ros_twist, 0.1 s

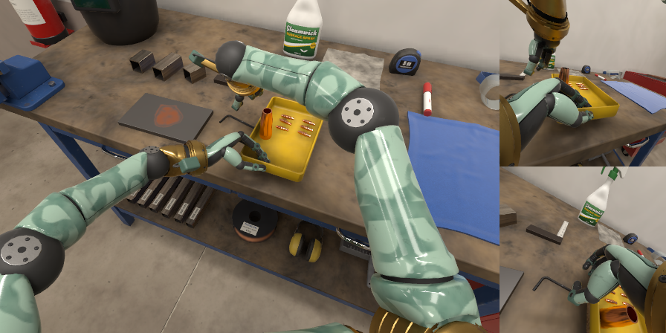R 576 -211 971, 24 13 -96, 45 -89 -1, 16, tips 14 18 90, 14 57 90, 5 36 61. L 415 -179 954, -55 -69 -47, -71 68 -18, 0, tips 13 -30 104, 17 -43 105, 3 -42 104. Camera 128 -30 1362, 56 -24 -79, -39 -92 0

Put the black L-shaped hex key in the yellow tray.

right_twist: {linear: {x: 0.014, y: -0.005, z: -0.028}, angular: {x: 0.00, y: 0.00, z: 0.00}}
right_gripper: {position: 0.020}
right_thumb: {thumb_x: 0.000, thumb_y: 0.000, thumb_z: 0.000}
right_index: {index_x: 0.000, index_y: 0.000, index_z: 0.000}
right_middle: {middle_x: 0.000, middle_y: 0.000, middle_z: 0.000}
left_twist: {linear: {x: 0.000, y: 0.000, z: 0.000}, angular: {x: 0.00, y: 0.00, z: 0.00}}
left_gripper: {position: 0.000}
left_thumb: {thumb_x: 0.000, thumb_y: 0.000, thumb_z: 0.000}
left_index: {index_x: 0.000, index_y: 0.000, index_z: 0.000}
left_middle: {middle_x: 0.000, middle_y: 0.000, middle_z: 0.000}
